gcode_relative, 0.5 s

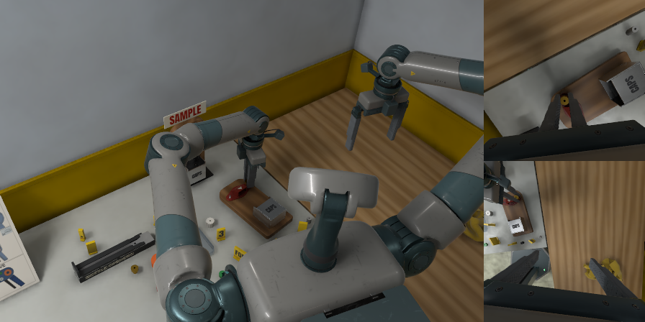R 448 -404 310, 0 0 -100, 0 -100 0, 128. L 641 -125 44, 1 0 -100, -100 5 -1, 19. Base. Camera -397 372 1239, 66 -30 -69, -37 -93 5

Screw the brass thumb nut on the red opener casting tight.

T2 G91 G1 X0.2 Y-0.7 Z5.6 A0.0 B0.0 C0.0 S34.5
